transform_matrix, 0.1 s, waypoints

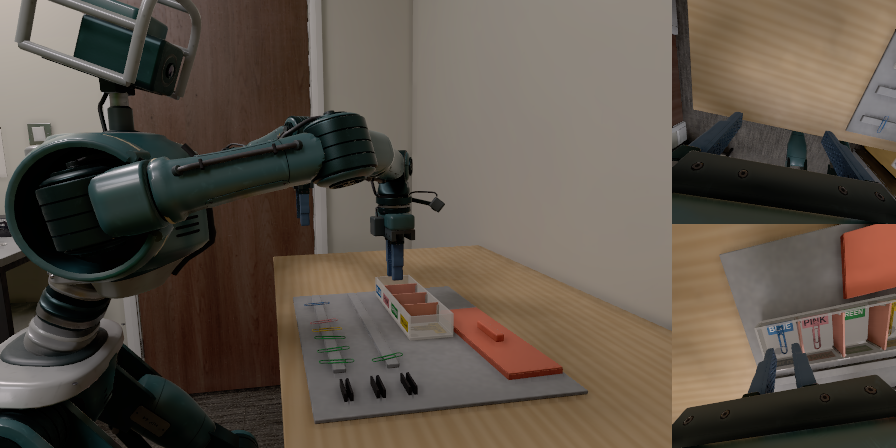R 504 40 63, 1 -1 -100, 2 -100 1, 22. L 344 282 146, 0 0 -100, 0 -100 0, 110. Base. Camera 258 -800 305, 15 98 -16, 99 -16 -2
right matrix: 1.000 0.022 0.010 0.504 0.022 -1.000 -0.011 0.040 0.009 0.011 -1.000 0.063; gripper: 0.022
left matrix: 1.000 0.000 -0.001 0.344 0.000 -1.000 -0.001 0.282 -0.001 0.001 -1.000 0.146; gripper: 0.110
base: 0.000 0.000 0.000

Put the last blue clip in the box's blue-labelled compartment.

right matrix: 1.000 -0.001 0.004 0.469 -0.001 -1.000 -0.009 0.039 0.004 0.009 -1.000 0.073
left matrix: 1.000 0.000 0.000 0.344 0.000 -1.000 0.000 0.282 0.000 0.000 -1.000 0.147
